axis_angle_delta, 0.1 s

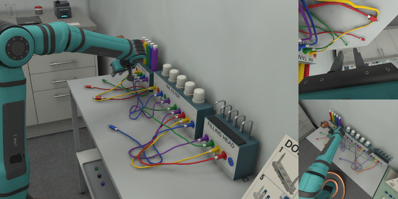R 549 462 118, -21 68 -70, -95 -30 -1, 29. Camera 240 -906 710, 29 84 -46, 95 -32 2

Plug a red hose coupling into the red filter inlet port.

position: -1.5 -0.8 -0.4; rotation: -0.02 0.02 1.00 13.3
